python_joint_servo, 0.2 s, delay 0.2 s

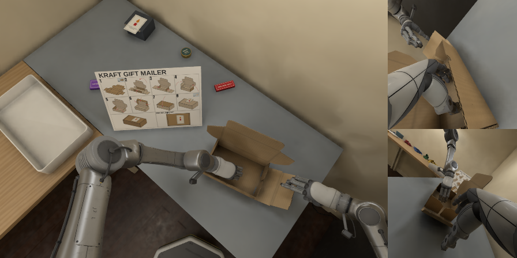R joints 40 51 -44 87 116 -54 -68, 630 -186 110, 5 38 -93, 11 92 38, 87, tips 9 -5 134, 22 109 135, 3 88 134, -13 78 130. L joints 68 44 -112 83 -21 3 70, 618 86 18, 31 0 -95, -5 100 -2, 71, tips 12 -13 133, 24 -107 134, 6 -93 135, -12 -94 131. Torso joints 837. Base. Camera 394 119 1026, 32 16 -93, 42 -91 -2
right.servo_j([0.700, 0.886, -0.776, 1.518, 2.030, -0.938, -1.187])
right.gripper.move(0.087)
right.move_thumb(0.009, -0.005, 0.134)
right.move_index(0.022, 0.109, 0.135)
right.move_middle(0.003, 0.088, 0.134)
right.move_ring(-0.013, 0.078, 0.130)
left.servo_j([1.179, 0.763, -1.948, 1.457, -0.364, 0.058, 1.213])
left.gripper.move(0.071)
left.move_thumb(0.012, -0.013, 0.133)
left.move_index(0.024, -0.107, 0.134)
left.move_middle(0.006, -0.093, 0.135)
left.move_ring(-0.012, -0.094, 0.131)
torso.move(0.837)
base.move(0.000, 0.000, 0.000)

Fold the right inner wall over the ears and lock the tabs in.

right.servo_j([0.699, 0.886, -0.768, 1.505, 2.042, -0.954, -1.201])
right.gripper.move(0.104)
right.move_thumb(0.009, -0.008, 0.133)
right.move_index(0.025, 0.111, 0.135)
right.move_middle(0.007, 0.109, 0.135)
right.move_ring(-0.011, 0.110, 0.131)
left.servo_j([1.174, 0.748, -1.964, 1.435, -0.360, 0.055, 1.216])
left.gripper.move(0.070)
left.move_thumb(0.011, -0.012, 0.134)
left.move_index(0.025, -0.100, 0.136)
torso.move(0.836)
